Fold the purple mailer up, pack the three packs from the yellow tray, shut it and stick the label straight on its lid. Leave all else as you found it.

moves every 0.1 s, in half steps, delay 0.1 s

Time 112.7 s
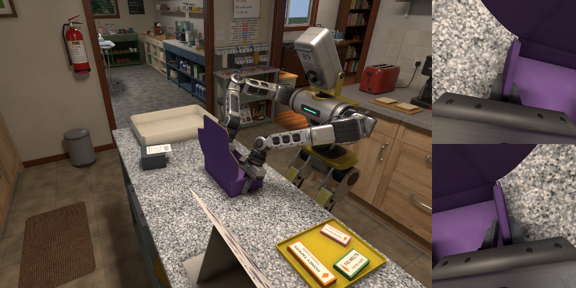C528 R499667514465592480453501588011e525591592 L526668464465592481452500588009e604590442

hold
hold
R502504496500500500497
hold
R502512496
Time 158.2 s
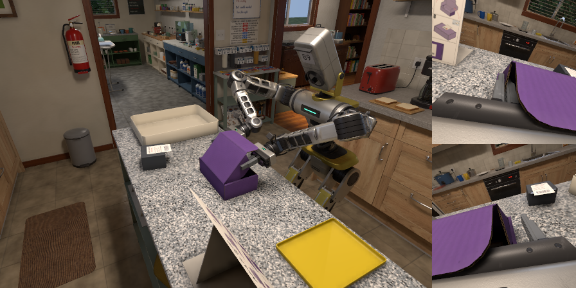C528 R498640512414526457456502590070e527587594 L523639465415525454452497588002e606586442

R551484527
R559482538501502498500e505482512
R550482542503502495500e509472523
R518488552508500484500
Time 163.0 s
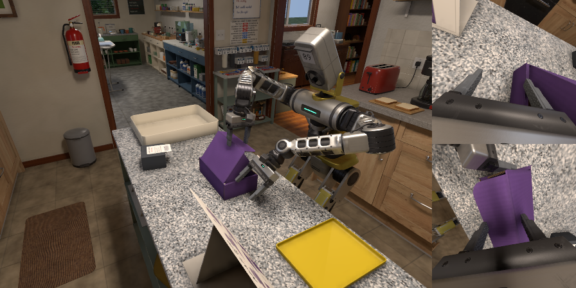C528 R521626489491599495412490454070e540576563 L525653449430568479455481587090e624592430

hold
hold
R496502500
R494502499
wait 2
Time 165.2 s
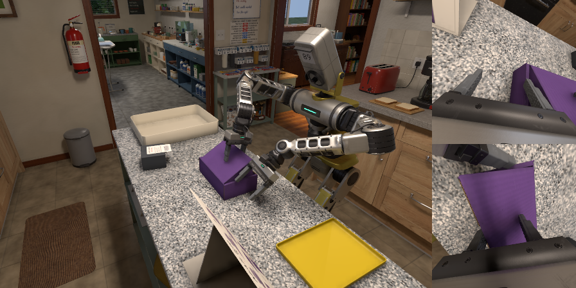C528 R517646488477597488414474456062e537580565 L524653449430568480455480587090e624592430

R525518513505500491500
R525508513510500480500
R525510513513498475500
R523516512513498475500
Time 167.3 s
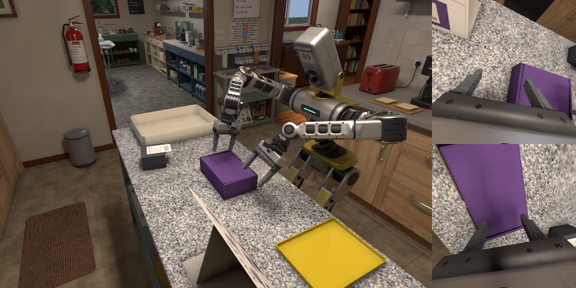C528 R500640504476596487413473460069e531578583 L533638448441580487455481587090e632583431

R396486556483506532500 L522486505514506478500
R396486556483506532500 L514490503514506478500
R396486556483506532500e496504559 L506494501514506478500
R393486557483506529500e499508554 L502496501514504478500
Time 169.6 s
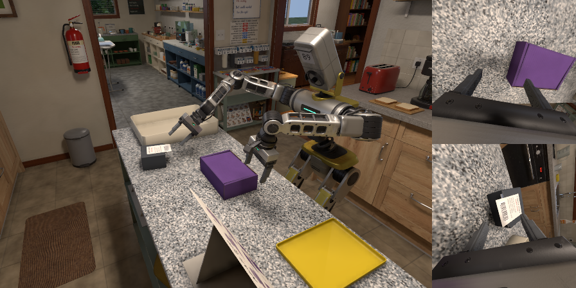C528 R449644535428561467440421484069e527591611 L534634449483597518455476586090e616584437

R490508493500500500470
R481514485
R476518481500498500500
R478518482
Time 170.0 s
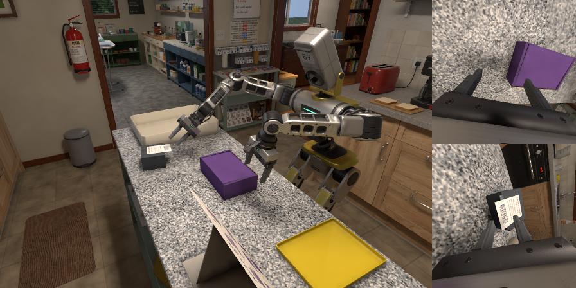C528 R446646532429561467440422484039e526593607 L534634449483597518455476586090e616584437

R478516486
R478518486
R480516490
R486510493
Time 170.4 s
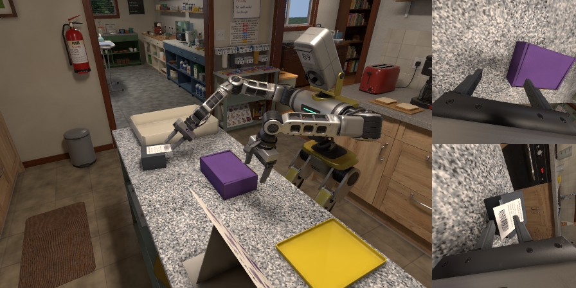C528 R441650529429561466440422484039e524596601 L534634449483597518455476586090e616584437

R493498496
R498490499
R497484501
R497484501
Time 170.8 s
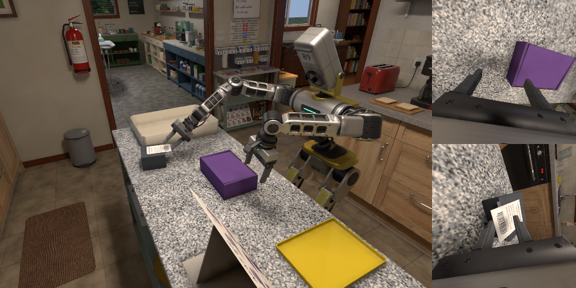C528 R440649529429561466440421484040e524596600 L534634449483597518455476586090e616584437

hold
R499498502
hold
hold
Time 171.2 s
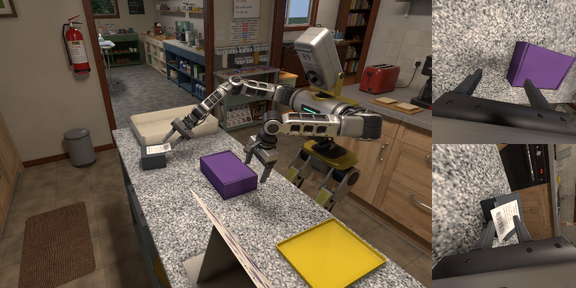C528 R440647529429561466440421484039e524596601 L534634449483597518455476586090e616584437

R500502500500500500495
R502502501
R503502499500500500495
R502502501
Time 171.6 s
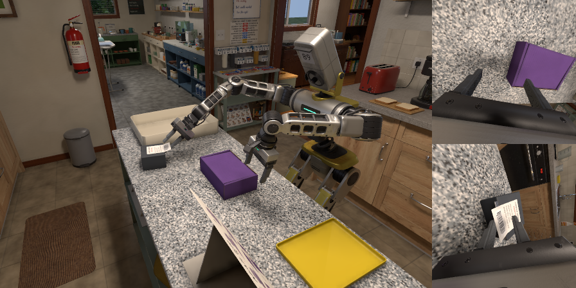C528 R440648529428561466440421484029e524596601 L534634449483597518455476586090e616584437

R503502499500500500495
R502504501
R502502501500500500495
hold
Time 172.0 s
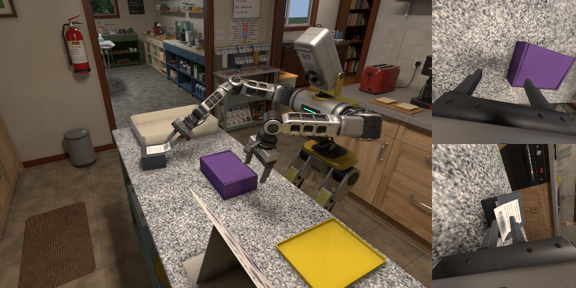C528 R440648529428561466440421484019e524596601 L534634449483597518455476586090e616584437

R500500500500500500495
hold
R501500498500500500495
hold
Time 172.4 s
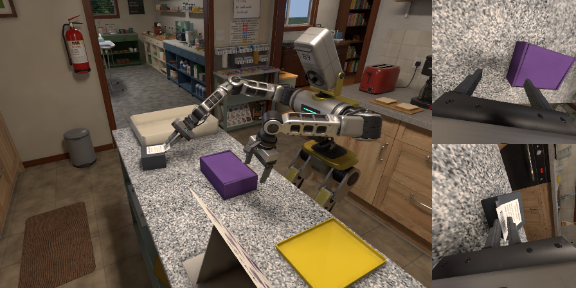C528 R440648529428561467440421484009e524596601 L534634449483597518455476586090e616584437

R500500500500498500497
hold
R500500500500500500497
hold
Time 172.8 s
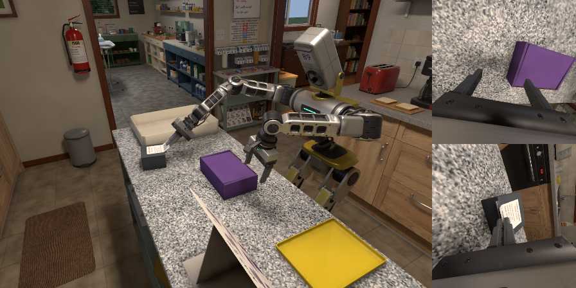C528 R440648529429561466440421484000e524596601 L534634449483597518455476586090e616584437

hold
hold
hold
R498494499
R496486498
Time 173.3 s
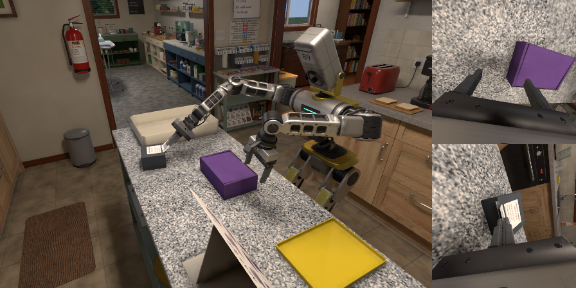C528 R440648529428561466441421484000e524596601 L534634449483597518455476586090e616584437

R492476498
R492472498
R492470498e504484493
R492472498
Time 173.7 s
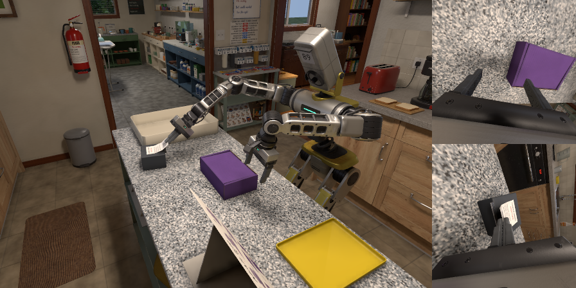C528 R439643529429561466440421483000e525593600 L534634449483597518455476586090e616584437

R489472499
R492470498
R496458498
R500448500
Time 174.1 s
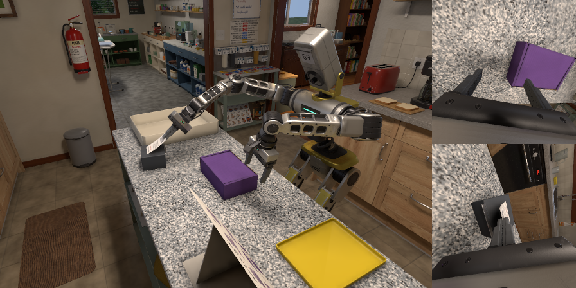C528 R437636528429561466440421483000e525591599 L534634449483597518455476586090e616584437

R502444501
R507448499
R538468484500498500500 L499500502
R571492467500494500500 L497500505
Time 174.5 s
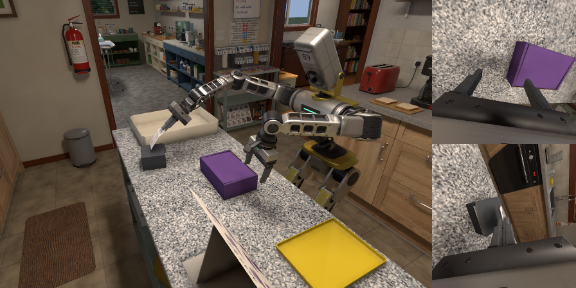C528 R439625528429561466440421484000e527586601 L534634449483597518455476586090e616584437

R587504459500494500500 L496500507
R588504460500494500500 L497500505500502500500
R587504459500492500500e511474506 L497500505
R587504459500492500500e510476498 L496500507
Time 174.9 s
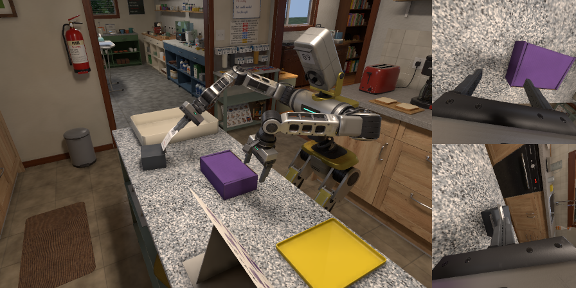C528 R458625519430561462442421481000e529581603 L534634451483597518456476586090e615584437

R588504460500494500500e508480493 L496500507
R588504460500494500500e507482490 L497500505
R587504459501492498500e507484483 L497500505
R587504458501492498500e507484479 L497500505
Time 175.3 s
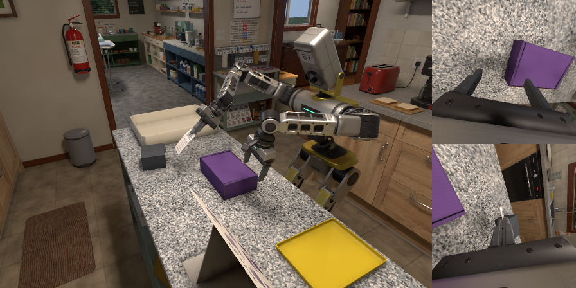C528 R477626510432561459443421478000e531577601 L533634452483597518456476586090e614584438

R587504459500494500500e507484474 L497500505
R588504460500494500500e507484470 L496500507
R588504460500492500500e509486466 L496500507
R584504460500492500500e510486463 L497500505
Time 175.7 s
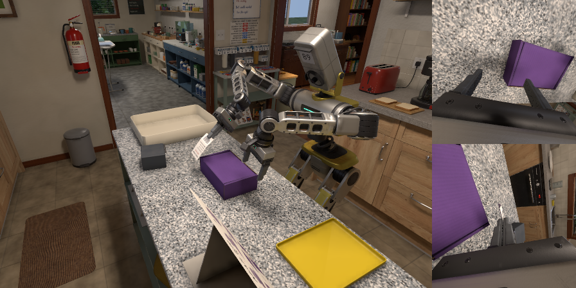C528 R497627502434561455444421475000e533573595 L532634453483597518456476586090e613583438

R569502466500494500500 L498500504
R553502476501496498500 L498500504
R529502488
hold
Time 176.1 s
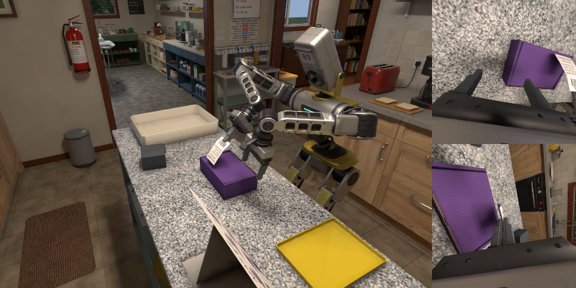C528 R511627495436561453445421472000e534571589 L532634454483597518456476586090e613583439

hold
hold
hold
R502510496 L479504523500502500460
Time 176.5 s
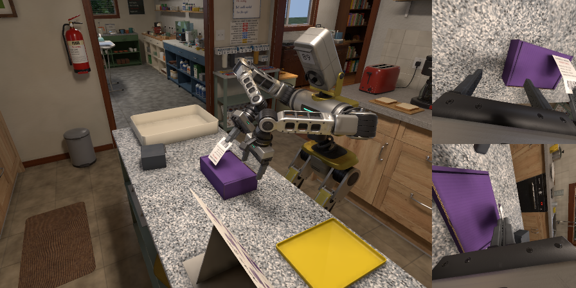C528 R511627495437561453445421472000e534571589 L532634454483597518456476586090e613583439

R505518494 L457508543500502500460
R505520496 L448512552500500500460
R506520497 L449512550500498500462
R505520498 L449510550e450504544
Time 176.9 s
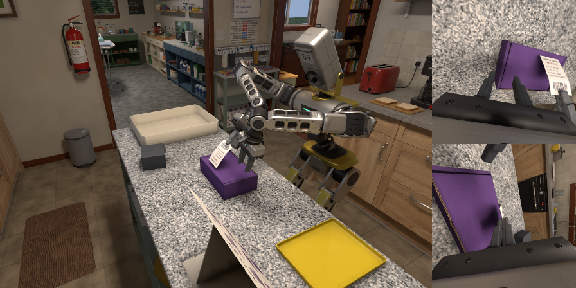C528 R512631494437561453445421472000e533573587 L523636463483597519456476587024e602585446

R504522502 L451510551e453502548
R509522505 L456510549
R515522506 L463510546
R516524508 L463510544
